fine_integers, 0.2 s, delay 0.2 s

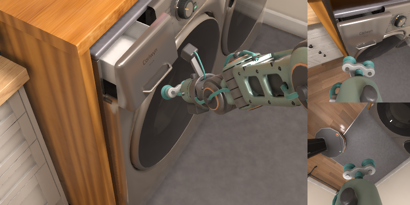R 531 43 1109, 2 2 -100, 98 20 2, 40. L 657 404 973, 68 28 -68, 23 -96 -17, 40. Camera 85 590 1687, 60 -14 -78, -23 -97 0
53085,4260,110932,-19850,-24328,-427,4000,65732,40423,97290,-26612,-2138,-11110,4000

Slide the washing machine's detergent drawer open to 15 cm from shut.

53083,4260,110919,-19845,-24322,-392,4000,70327,37471,96282,-24029,-3966,-14184,4000
